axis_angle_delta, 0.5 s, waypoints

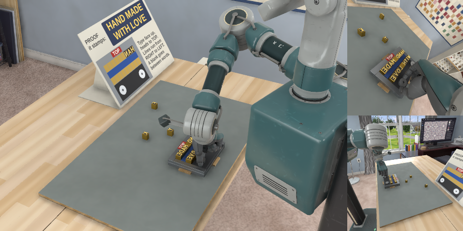R 348 -18 51, -1 4 -100, 46 -89 -4, 11, tips 12 29 124, 16 64 125, 6 44 71, -10 40 64, -21 39 57. Camera -283 707 885, 59 -57 -58, -70 -72 0

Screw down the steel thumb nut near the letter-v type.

position: 0.1 0.0 0.0; rotation: 0.00 0.00 -1.00 42.7; gripper: 0.9; thumb: 0.0 -0.1 0.0; index: 0.0 0.1 0.0; middle: 0.0 0.0 -0.1; ring: 0.0 0.0 -0.1; little: 0.0 0.0 -0.1
